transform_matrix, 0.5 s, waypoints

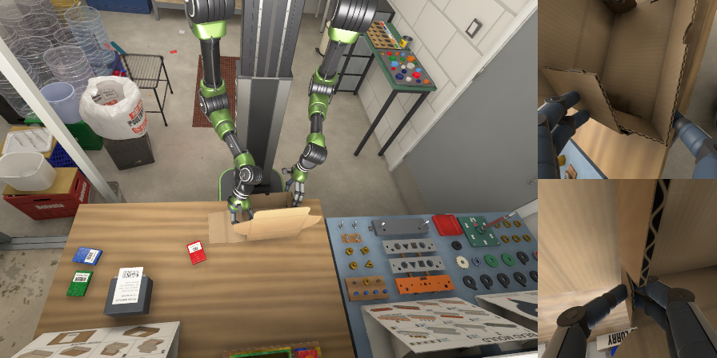R 499 -118 848, 49 21 -84, -12 98 18, 0, tips 0 -6 144, 12 7 146, -12 7 146. L 393 86 874, 62 -30 -73, -78 -14 -61, 95, tips 0 54 146, 12 -63 146, -12 -52 147. Base. Camera 927 -197 1853, -54 17 -82, 13 98 12
right matrix: -0.861 -0.122 0.494 0.499 -0.016 0.977 0.214 -0.118 -0.509 0.177 -0.842 0.848; gripper: 0.000; thumb: 0.000 -0.006 0.144; index: 0.012 0.007 0.146; middle: -0.012 0.007 0.146
left matrix: -0.075 -0.780 0.621 0.393 -0.944 -0.144 -0.295 0.086 0.320 -0.609 -0.726 0.874; gripper: 0.095; thumb: 0.000 0.054 0.146; index: 0.012 -0.063 0.146; middle: -0.012 -0.052 0.147
base: 0.000 0.000 0.000

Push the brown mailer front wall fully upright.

right matrix: -0.864 -0.122 0.489 0.498 -0.016 0.976 0.215 -0.118 -0.504 0.178 -0.845 0.845; thumb: 0.000 0.020 0.127; index: 0.012 -0.019 0.130; middle: -0.012 -0.017 0.132
left matrix: -0.082 -0.785 0.614 0.398 -0.952 -0.120 -0.281 0.083 0.295 -0.608 -0.738 0.878; gripper: 0.079; thumb: 0.000 0.045 0.145; index: 0.012 -0.057 0.147; middle: -0.012 -0.045 0.147
